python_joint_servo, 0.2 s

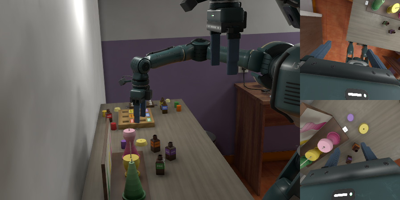R joints 102 41 -107 76 99 -82 -126, 566 -282 152, 6 -2 -100, -37 -93 0, 66. L joints 144 42 -108 91 -50 109 -131, 394 222 435, 0 0 -100, 0 -100 0, 110. Torso joints 367. Base. Camera 612 898 554, -7 -96 -27, -100 9 -4
right.servo_j([1.788, 0.723, -1.874, 1.318, 1.722, -1.424, -2.195])
right.gripper.move(0.066)
left.servo_j([2.510, 0.735, -1.889, 1.581, -0.881, 1.899, -2.291])
left.gripper.move(0.110)
torso.move(0.367)
base.move(0.000, 0.000, 0.000)

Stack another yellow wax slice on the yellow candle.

right.servo_j([1.730, 0.778, -1.897, 1.260, 1.728, -1.389, -2.227])
left.servo_j([2.510, 0.735, -1.889, 1.580, -0.881, 1.900, -2.291])
